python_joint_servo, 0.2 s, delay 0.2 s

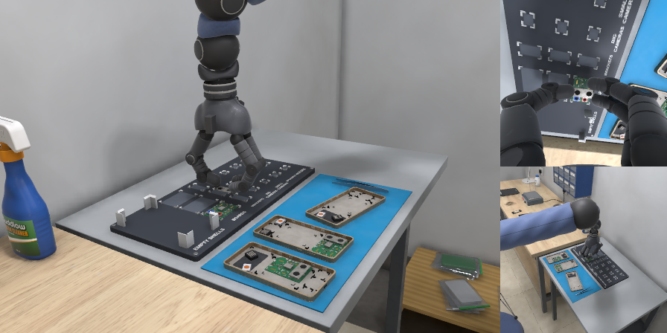R joints 109 16 -124 90 -61 19 -34, 831 -38 51, -1 0 -100, -96 -29 1, 23, tips 0 -26 159, 15 14 160, -15 25 160. Torso joints 690. Base. Camera 231 508 407, 65 -67 -36, -73 -69 -4
arm.servo_j([1.901, 0.272, -2.172, 1.567, -1.066, 0.324, -0.591])
arm.gripper.move(0.023)
arm.move_thumb(0.000, -0.026, 0.159)
arm.move_index(0.015, 0.014, 0.160)
arm.move_middle(-0.015, 0.025, 0.160)
torso.move(0.690)
base.move(0.000, 0.000, 0.000)

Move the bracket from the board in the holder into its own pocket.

arm.servo_j([1.884, 0.324, -2.206, 1.563, -1.047, 0.306, -0.647])
arm.gripper.move(0.020)
arm.move_thumb(0.000, -0.025, 0.158)
arm.move_index(0.015, 0.015, 0.159)
arm.move_middle(-0.015, 0.022, 0.159)
base.move(0.000, 0.000, 0.001)
